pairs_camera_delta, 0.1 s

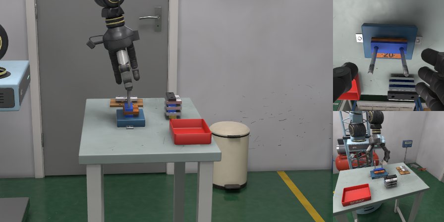R -126 -101 1796, 19 94 28, -9 -27 96, 94, tips 0 -60 176, 30 57 178, 0 58 178, -30 58 178. Camera 533, 1 -96 -27

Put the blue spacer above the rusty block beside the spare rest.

position x=+1 y=+45 z=+14 rotation rx=+0.1 ry=-0.1 rz=-0.2 grip=+1 thumb thumb_x=+0 thumb_y=+0 thumb_z=+0 index index_x=+0 index_y=+0 index_z=+0 middle middle_x=+0 middle_y=+0 middle_z=+0 ring ring_x=+0 ring_y=+0 ring_z=+0
